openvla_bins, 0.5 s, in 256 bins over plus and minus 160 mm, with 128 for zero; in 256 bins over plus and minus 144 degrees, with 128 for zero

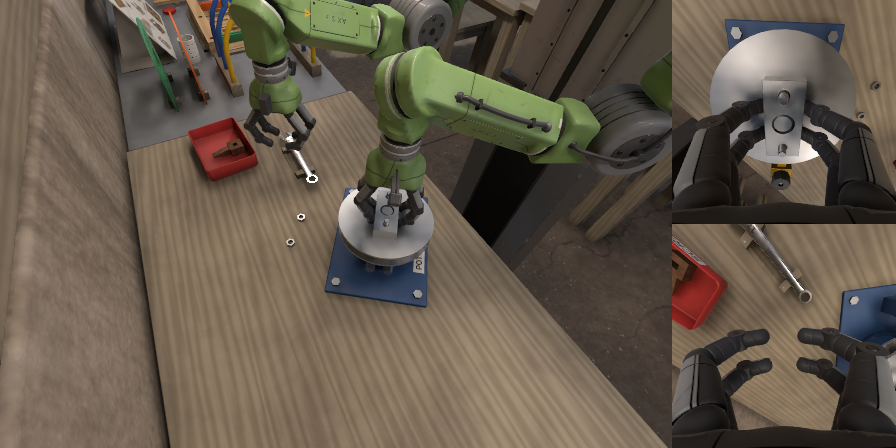R -111 -171 705, 0 60 80, 96 22 -16, 27, tips 18 -21 131, 18 21 130, -18 21 130, -18 -21 131. L 94 -22 623, 0 60 80, -99 -13 10, 35, tips 18 25 146, 18 -26 146, -18 -26 146, -18 25 146. Base. Camera 1416, 0 -60 -80

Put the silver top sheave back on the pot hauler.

128 128 128 128 128 128 55 128 128 128 128 128 128 128 128 128 128 128 128 128 129 129 128 128 128 85 128 156 140 128 91 149 128 91 149 128 165 149 128 128 128
